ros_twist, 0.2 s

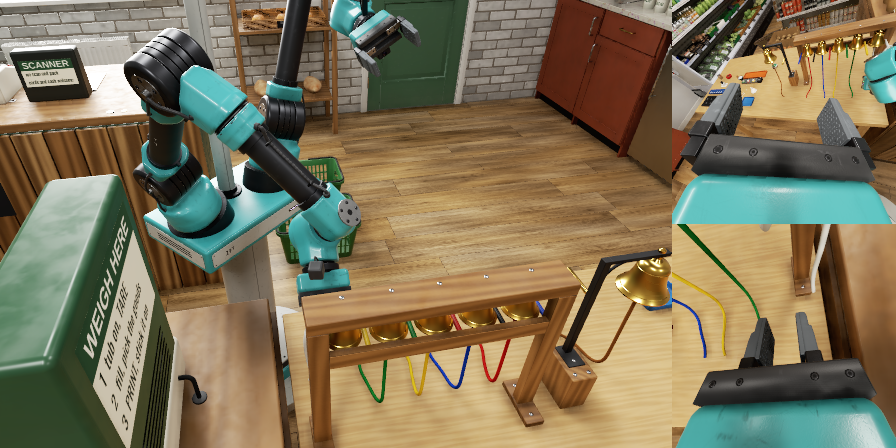R 642 -331 960, 59 -53 -61, -66 -75 1, 30. L 490 88 1325, 90 -40 -20, -44 -76 -48, 94. Camera 1001 -766 1619, -49 63 -60, 79 61 -1

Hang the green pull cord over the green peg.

right_twist: {linear: {x: 0.115, y: 0.123, z: -0.127}, angular: {x: 0.00, y: 0.00, z: 0.00}}
right_gripper: {position: 0.030}
left_twist: {linear: {x: 0.001, y: 0.000, z: 0.000}, angular: {x: 0.00, y: 0.00, z: 0.00}}
left_gripper: {position: 0.094}
